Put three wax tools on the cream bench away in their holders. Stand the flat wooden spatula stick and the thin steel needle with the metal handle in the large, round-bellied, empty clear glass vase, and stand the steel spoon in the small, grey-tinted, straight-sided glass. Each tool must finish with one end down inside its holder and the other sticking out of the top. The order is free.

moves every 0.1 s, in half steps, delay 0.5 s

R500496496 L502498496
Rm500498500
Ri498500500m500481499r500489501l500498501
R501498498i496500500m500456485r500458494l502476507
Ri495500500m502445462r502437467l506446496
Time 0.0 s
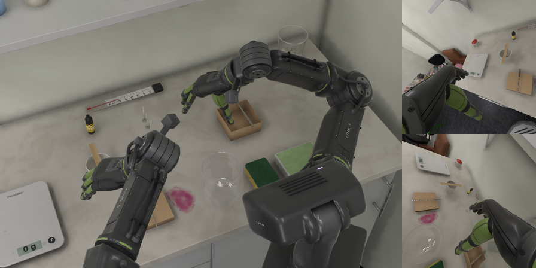C549 R503753486500600500407500536096t515488623i521606624m504606625r487607622l472604602e589743494 L457739417500600500593500464096t515512623i521394624m504394625r487393622l472396602e463698333

Rm502458456r503449447l507439468 L501498498
Ri498500500m502482468r502476456l505461455
R500496496r501496479l501489465
Rm500499494l500501483
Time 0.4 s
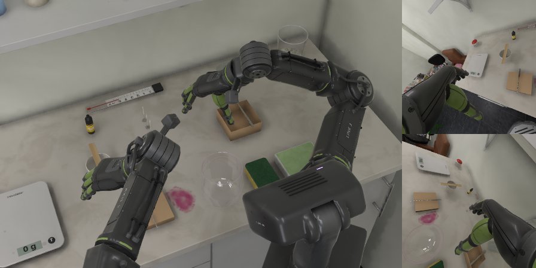C549 R503752486500600500407500536096t515488623i520606624m504594625r487600622l472602603e589742494 L457739417500600500593500464096t515512623i521394624m504394625r487393622l472396602e463698333

Rt500501500i500499500m500500496r500501495
R495498496502498501500t500511501i500489501l501500497
R488500492503496499500t500514501i500488501
R481504489505492498500t500515501i500485501
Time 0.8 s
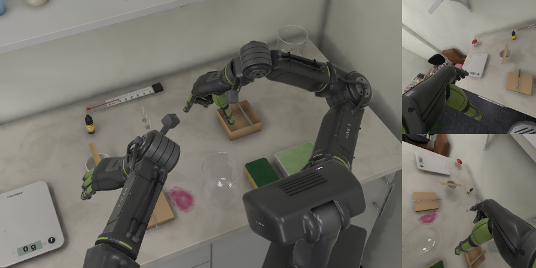C549 R503753486500600500407500536071t515488623i516604624m506544579r490540572l479538570e588743494 L457739417500600500593500464096t515512623i521394624m504394625r487393622l472396602e463698333

R474504486508490497500t500513500i500486500
R465508481510486498500t500513500i500487500
R456512480514484498500t500513500i500488500
R451516477514482498500t500512500i500490500
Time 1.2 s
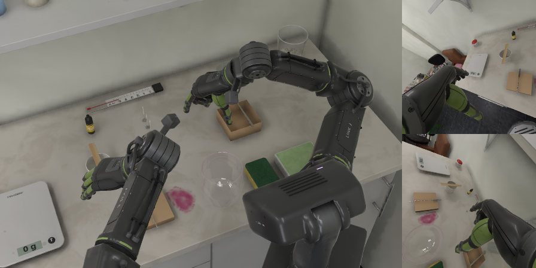C549 R502753486500600500406500535062t515494624i516598625m506544575r490540566l479539560e589742494 L457739418500600500593500464096t515512623i521394624m504394625r487393622l472396602e463698333

R449518476514482498500t500504500i500495500m500500499l500500499
R451518477516482499500t501515497i501484497m500500497r500500498l500500498
R452518480515482500500t500502500i499498500m500499500r500499500l500500499
R455518479515482500500t500504500i500495500m500500501r500499500
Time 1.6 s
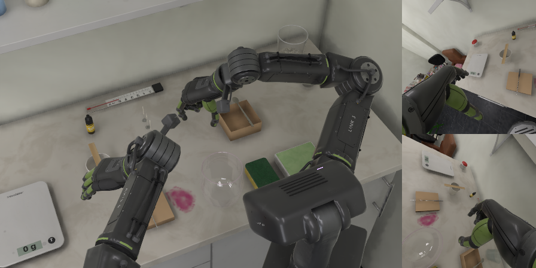C549 R494755483503600509403500526034t515513624i516579625m506544575r490540566l479539560e589724489 L457739417500600500593500464096t515512623i521394624m504394625r487393622l472396602e463698333

R456520480515484500500t499496501i499506501r500500501l500500501
R457520478515484500500
R457520478515484500500
R456520477516482503500
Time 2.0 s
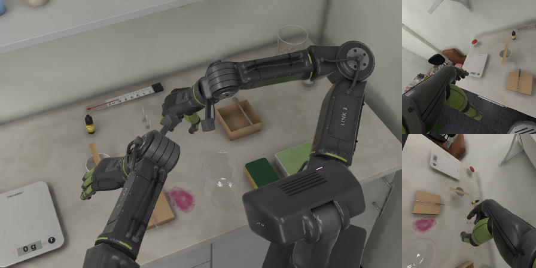C549 R483760479503598520401501512015t516526623i516566624m506544573r490540565l479539559e579712487 L457739417500600500593500464096t515512623i521394624m504394625r487393622l472396602e463698333

R459520479516482503500
R462520478516484503500
R462522478516484503500
R460524477516484503500e445496494
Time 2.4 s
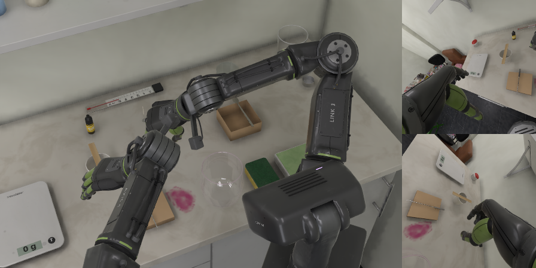C549 R475764476501595530400501501021t515522624i515572625m506544574r490540566l478539559e571706485 L457739417500600500593500464096t515512623i521394624m504394625r487393622l472396602e463698333

R458524476516484503500e444510502
R457526478516486503500e445522510
R459528479515486505500e447530510
R461528480515486505500e448532511
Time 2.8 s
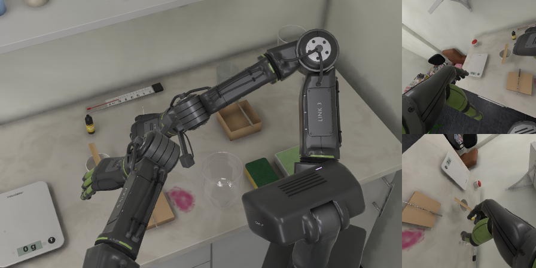C549 R465769472495591541401500489021t515522624i515572625m506544574r490540566l478539559e560701482 L457739417500600500593500464096t515512623i521394624m504394625r487393622l472396602e463698333

R462530478517484506500e449536509
R462530478517484506500e449532505
R464530479516486508500
R467526480515488507500
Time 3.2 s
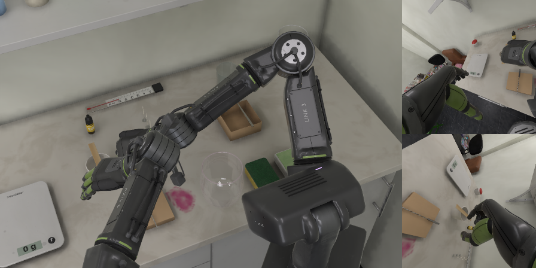C549 R454776467488584552403500476021t515522624i515572625m506544574r490540566l478539559e545704482 L457740417500600500593500464096t515512623i521394624m504394625r487393622l472396602e463698333

R473526483513490506500
R479518488511492505500
R485514491507494503500
R492508494504496502500
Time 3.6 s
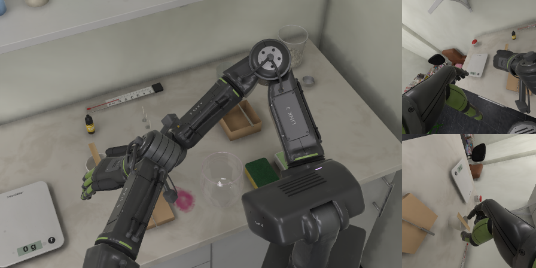C549 R447781464480578559406500467021t515522624i515572625m506544574r490540566l478539559e537709483 L457739418500600500593500464096t515512623i521394624m504394625r487393622l472396602e463698333

hold
hold
hold
hold
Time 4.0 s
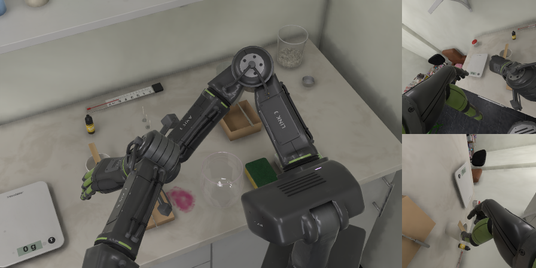C549 R440786462473571564408500461021t515522624i515572625m506544574r490540566l478539559e528712481 L457739417500600500593500464096t515512623i521394624m504394625r487393622l472396602e463698333

R502496496
hold
R502494496
R502496496
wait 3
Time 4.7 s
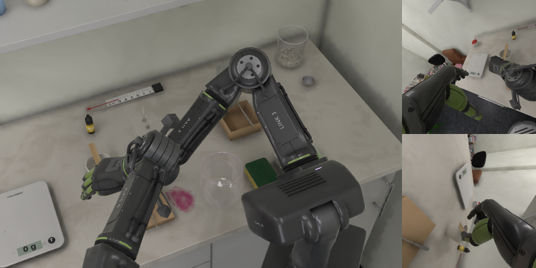C549 R440787461472571565409500460021t515522624i515572625m506544574r490540566l478539559e527713481 L457739417500600500593500464096t515512623i521394624m504394625r487393622l472396602e463698333

R501498498
R500500500
R499504502
R498506504
R497506503
R498506504
R498506504
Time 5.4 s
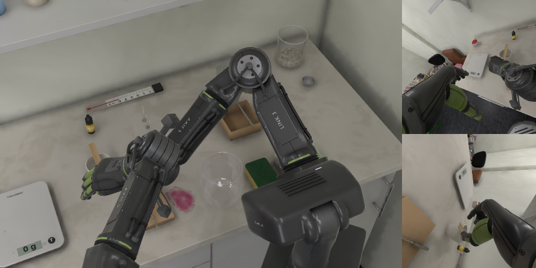C549 R440787461472571565409500460021t515522624i515572625m506544574r490540566l478539559e527713481 L457739417500600500593500464096t515512623i521394624m504394625r487393622l472396602e463698333

R498506504
R497506503
R497506503
R498506504
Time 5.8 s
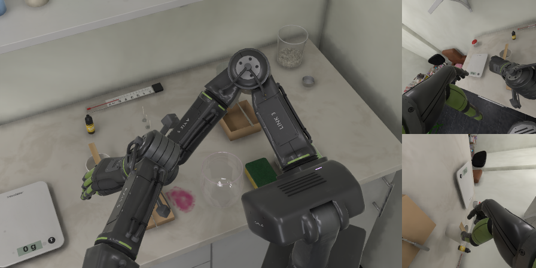C549 R439789462472571565408500460021t515522624i515572625m506544574r490540566l478539559e526714482 L457739417500600500593500464096t515512623i521394624m504394625r487393622l472396602e463698333

R498506504
R498504504
R498504504
R499504502
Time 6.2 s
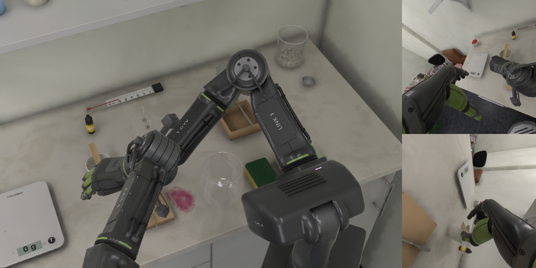C549 R438791464472571565408500460021t515522624i515572625m506544574r490540566l478539559e526715482 L457739417500600500593500464096t515512623i521394624m504394625r487393622l472396602e463698333

R500504500
hold
hold
hold
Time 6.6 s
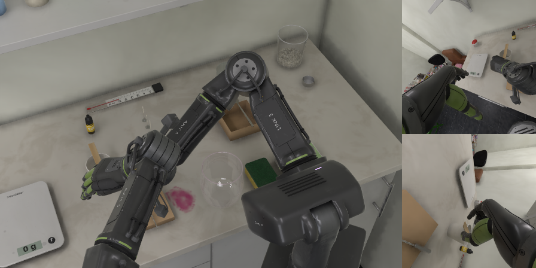C549 R438792465472571565408500460021t515522624i515572625m506544574r490540566l478539559e525716482 L457739417500600500593500464096t515512623i521394624m504394625r487393622l472396602e463698333

R500502500t500505500i500496500
R501504503
R502504501t500505500i500496500
Rt500504500i500496500
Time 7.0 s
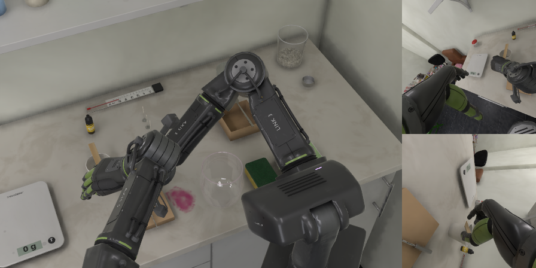C549 R437794466472571565409500460021t515522624i515572625m506544574r490540566l478539559e525717483 L457739417500600500593500464096t515512623i521394624m504394625r487393622l472396602e463698333

R501498498t500503500i500496500
Rt500503500i500496500
Rt500504500i500496500
Ri500496500
Rt500503500i500496500
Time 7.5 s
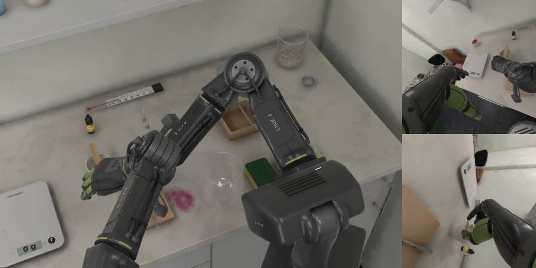C549 R437795466471571565409500460015t515526624i515569625m506544574r490540566l478539559e525718483 L457739417500600500593500464096t515512623i521394624m504394625r487393622l472396602e463698333

Rt500504500i500496500
Ri500495500
Rt500504500i500495500
Rt500504500i501495500
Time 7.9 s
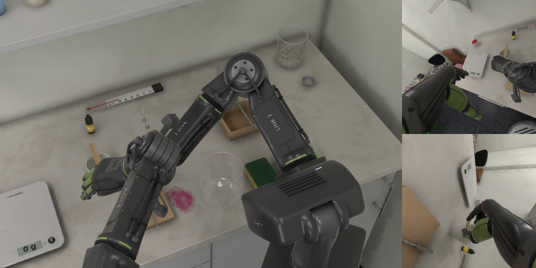C549 R437795466472571565409500460008t515531624i516564625m506544574r490540566l478539559e525718483 L457739417500600500593500464096t515512623i521394624m504394625r487393622l472396602e463698333

Rt500504500i501495500
Rt500504500i501495500
Rt499504500i500495500
Rt499504500
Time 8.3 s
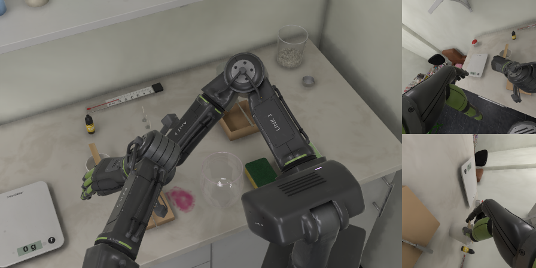C549 R437795466472571565409500460002t515534624i516560625m506544574r490540566l478539559e525718483 L457739417500600500593500464096t515512623i521394624m504394625r487393622l472396602e463698333

Rt500503499i500495499
Rt501508497i502491497m500500498r500501498l501500498
R502498496t501510496i502490496m500500497r500500497
R503500495t501510497m500500497r500500497l501500497
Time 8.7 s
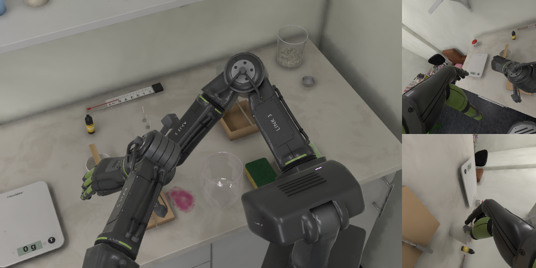C549 R437795466472571565409500460000t515539624i517554626m506544574r490540566l478539559e525718483 L457739417500600500593500464096t515512623i521394624m504394625r487393622l472396602e463698333

R503504493i501491497m500500497r500500497
R504506491m500500497r500500497l501500498
R505508489m500500497r500500497l500500498
R506508487m500500497r500500497l500500498
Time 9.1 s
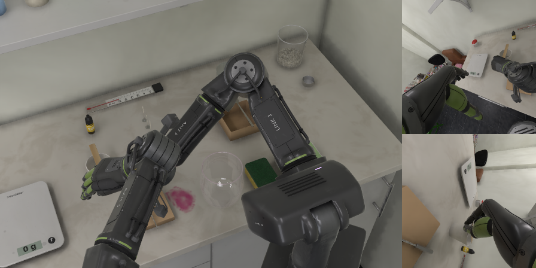C549 R437795466472571565409500460000t515540624i517551626m506544574r490540566l479539559e525718483 L457739417500600500593500464096t515512623i521394624m504394625r487393622l472396602e463698333

R504504486t501508497i501492497m500500497l500500498
R504500486m500500497r500501498l500501498
R506498487t501506499i501496499l500501499
R506498487t501506499i500499500m500500502r500501502l500500502
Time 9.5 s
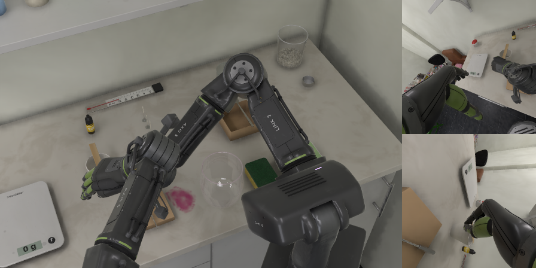C549 R438796465472571565408500460000t515541624i517551625m506544569r490540561l479539556e524719483 L457739417500600500593500464096t515512623i521394624m504394625r487393622l472396602e463698333

R508496488t501505499m500500505r500500504l500499503
R510498487t501509497i501494498l500499503
R510498487t501511497i501491497m500500501r499500500l501500500
R509498486t501506498i501495498m500500498
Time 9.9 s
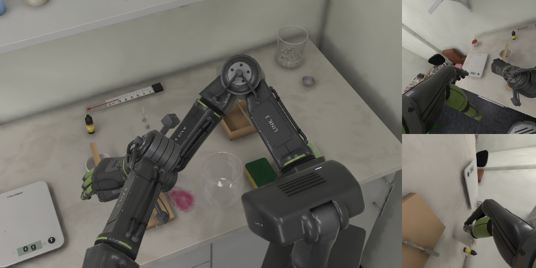C549 R439797463472571565409500460000t514539625i517549625m506544566r490540559l479540553e523720483 L457739417500600500593500464096t515512623i521394624m504394625r487393622l472396602e463698333

R506498487m500500498l500501499
R505498489t501504498i501498499m501500500
R506498492t501502499i500502500m500500503r500500502l500500502
R505498494m500500504r500500503l501499503
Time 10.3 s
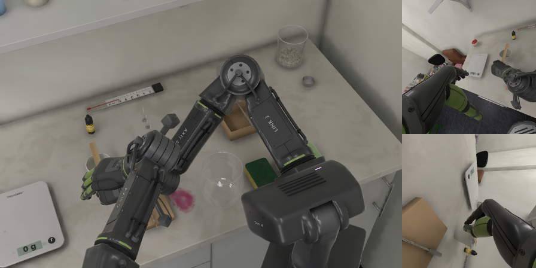C549 R440797461471571565409500460000t515540625i517551626m506544570r490541562l478539556e523719482 L457739417500600500593500464096t515512623i521394624m504394625r487393622l472396602e463698333

R504498495t501504499i500501500m500500504r500500504l501499503
Rt500504499
Rl500500501
Ri500501500m500500501l500500501
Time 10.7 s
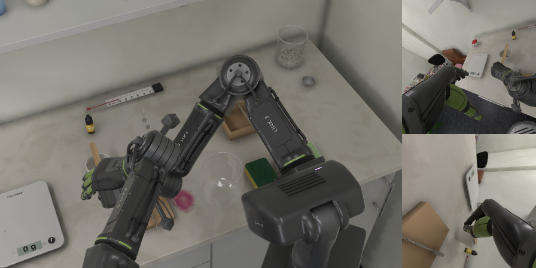C549 R441798459471571565409500460000t514539625i517550625m507544568r490541561l478540555e522719482 L457739417500600500593500464096t515512623i521394624m504394625r487393622l472396602e463698333

hold
hold
hold
hold
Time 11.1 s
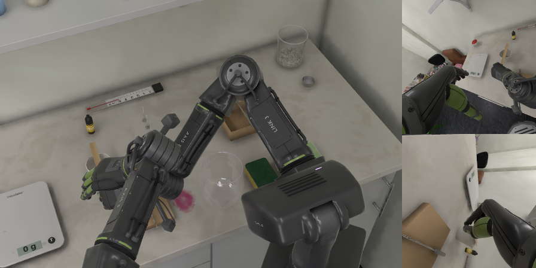C549 R442798458472571565409500460000t514539625i518550625m507544574r490541566l478539559e522719482 L457739417500600500593500464096t515512623i521394624m504394625r487393622l472396602e463698333

Ri500502500
hold
hold
Rr500500501
hold
hold
hold
Rt501503499
hold
Rt500503499
hold
Ri500501500
hold
hold
Rr500500499
hold
hold
hold
hold
hold
hold
hold
hold
hold
Ri500502500
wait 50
Rt500503499
hold
hold
hold
hold
hold
hold
Rm500500499l501500499
hold
hold
hold
hold
hold
hold
hold
hold
hold
hold
hold
R502494496504496500500
R503490495508494497500t500501499i500504501
R503490495511490494500t500493500i499513502m500500501r500500501l500500501
R503492495517488492500t500487500i498517501e497498497
R503492495520484490500t500486500i497520501m500500502e499504502
R503492495523480489500t500491499e497496497
R502492496525478489500t500497500i499504499e496494494
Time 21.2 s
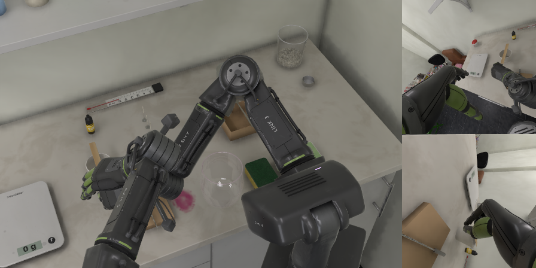C549 R442797458471570565409501459000t514539625i518550625m507544573r490541565l479539558e522719482 L457739417500600500593500464096t515512623i521394624m504394625r487393622l472396602e463698333

R503494495525480489500e496500498
R504494495526480488500e499506502
R503494497526480488500e499506502
R503494497526480488500t501501500
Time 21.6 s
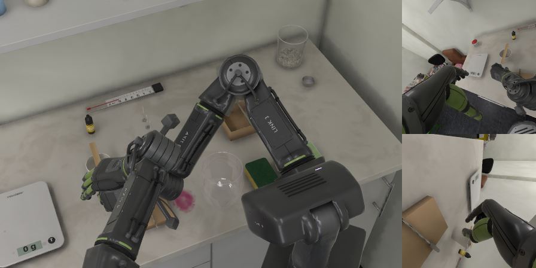C549 R442795458468563571415513450014t514526624i516567627m507544574r490541566l479539559e522717481 L457739417500600500593500464096t515512623i521394624m504394625r487393622l472396602e463698333

R503492497525480489500e497496497
R502494496525478489500e499502502
R503496499524480487500
R503498499526480488500e494492493
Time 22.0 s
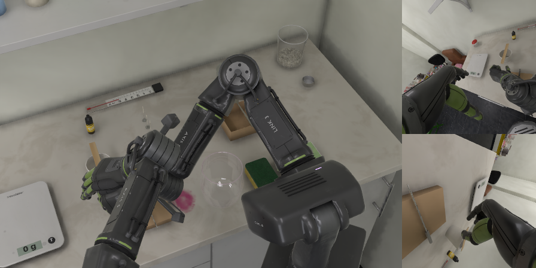C549 R442794458462553576424528442017t514525624i515569626m507544575r490541566l479539559e521717481 L457739417500600500593500464096t515512623i521394624m504394625r487393622l472396602e463698333

R503496499525480489500e497500497
R503496497525480489500e498504499
R503496499526480488500e496502498
R503498499526480488500e497502501
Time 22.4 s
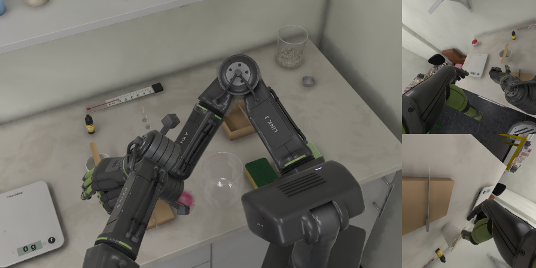C549 R442793458454542578436545438016t515526624i515569626m507544575r490541566l479539559e521717480 L457739417500600500593500464096t515512623i521394624m504394625r487393622l472396602e463698333

R502498501526480488500e497504501
R502500501526480488500e497504501
R500500500523480489500e497502501
R502500501523478489500e498502499
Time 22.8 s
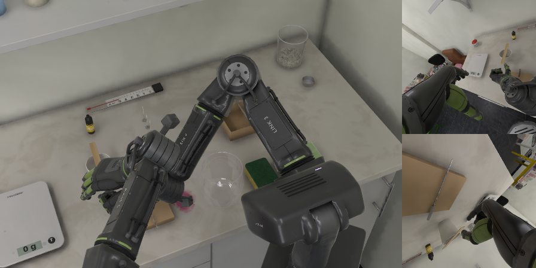C549 R442792458444531577452564440016t515526624i515569626m507544575r490541566l479539559e520716479 L457739417500600500593500464096t515512623i521394624m504394625r487393622l472396602e463698333

R504500502526478488500t500501500e500502500
R504500502526480488500e498504499
R503500503526480488500e498500499
R501502503526480488500e497502501
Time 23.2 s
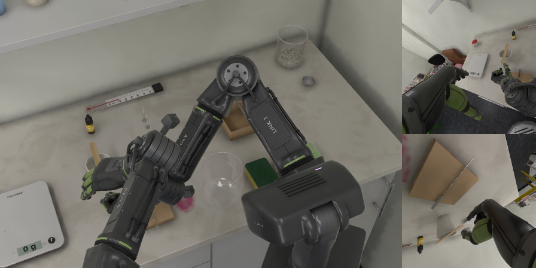C549 R442792458435522573468579447016t515526624i515569626m507544575r490541566l479539559e520717479 L457739417500600500593500464096t515512623i521394624m504394625r487393622l472396602e463698333

R501502503525480489500
R501502503525480489500e499502502
R501500503525480489500e499504502
R503502503520482490500
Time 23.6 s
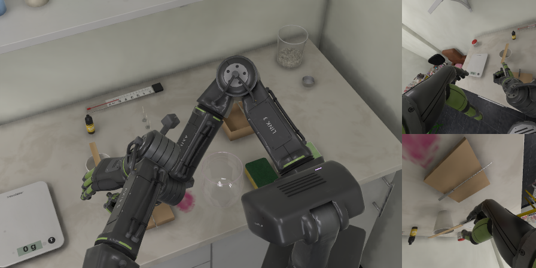C549 R442793459426516565483590459015t515526624i515569626m507544575r490541566l479539559e520717479 L457739417500600500593500464096t515512623i521394624m504394625r487393622l472396602e463698333

R503502503518486491500e500502500
R502502501514490493500
R502504501511492496500
R500500500
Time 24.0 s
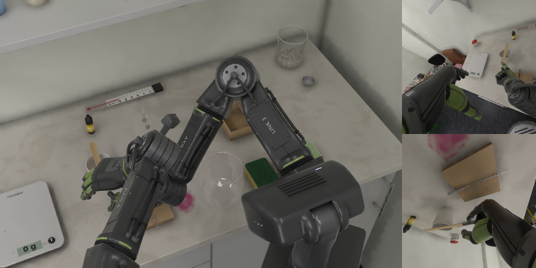C549 R441793460418511557494596473015t515527624i515569626m507544575r490541566l479539559e520717479 L457739417500600500593500464096t515512623i521394624m504394625r487393622l472396602e463698333

hold
hold
hold
R500498500e503510508
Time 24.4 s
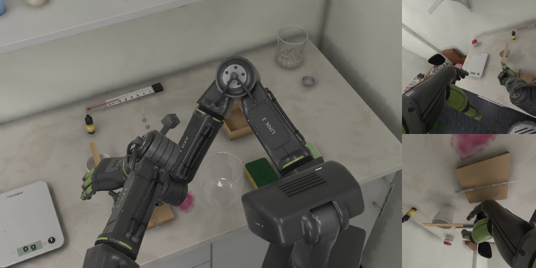C549 R442794460413510549503599486015t515527624i515569626m507544575r490541566l479539559e520718480 L457739417500600500593500464096t515512623i521394624m504394625r487393622l472396602e463698333

R497498503e505516513
R495498506e505516513
R494496508e506514511
R490496511e506510507
R488498512e503504503
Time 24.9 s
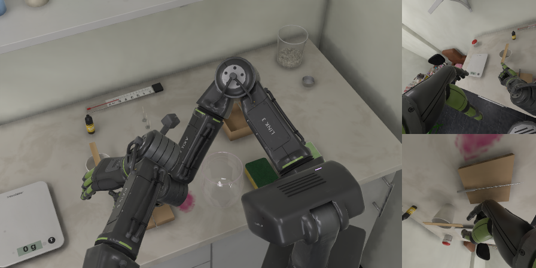C549 R441795461412509547504599488015t515527624i515569626m507544575r490541566l479539559e520718480 L457739417500600500593500464096t515512623i521394624m504394625r487393622l472396602e463698333

R490498511e500502500
R491498509e501502503
R493498506
R497498503
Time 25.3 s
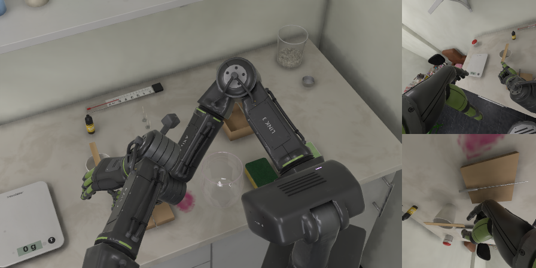C549 R440795462412509548504599488015t515527624i515569626m507544575r490541566l479539559e521721482 L457739418500600500593500464096t515512623i521394624m504394625r487393622l472396602e463698333

R500498500
hold
hold
Rt500505500i500494500
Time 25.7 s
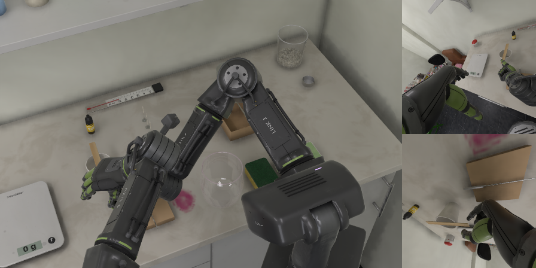C549 R438795465412509547504599488015t515527624i515569626m507544575r490541566l479539559e521721483 L457739417500600500593500464096t515512623i521394624m504394625r487393622l472396602e463698333

hold
Rt500505500i500494500
Rt500505500i501494500
Rt500504500i501494500
Rt500504500i501494500
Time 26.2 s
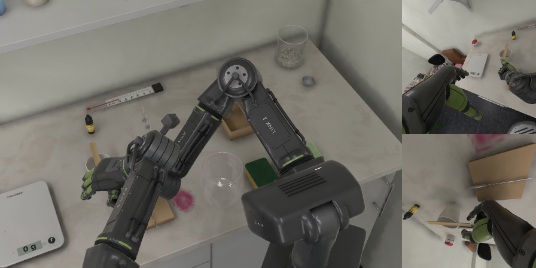C549 R437795466412509547504599488015t515527624i515568626m507544575r490541566l479539559e521722483 L457739417500600500593500464096t515512623i521394624m504394625r487393622l472396602e463698333

Rt500505500i501493500
Ri500494499
Rt499505500i500495499
Rt499505500
